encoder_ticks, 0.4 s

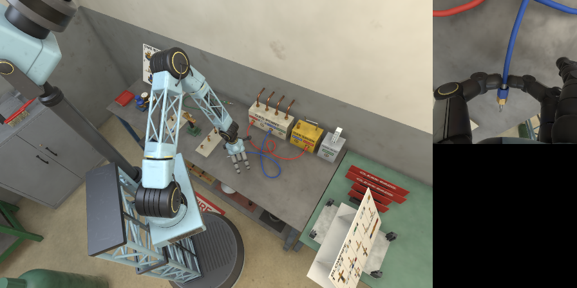R joints -64 56 -26 125 99 16 47, 463 306 56, 11 -2 -99, -11 -99 0, 4, tips 0 -16 156, 30 97 175, 0 11 159, -30 105 172. Torso joints 674. Base. Camera 278 -404 1344, 6 55 -84, 94 -32 -15
1323,2689,1750,3475,3171,2232,2584,4,0,-16,156,30,97,175,0,11,159,-30,105,172,674,0,0,2048

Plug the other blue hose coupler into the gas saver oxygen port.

1297,2666,1701,3515,3148,2259,2384,0,0,3,144,30,96,175,0,-19,136,-30,108,170,675,0,0,2048
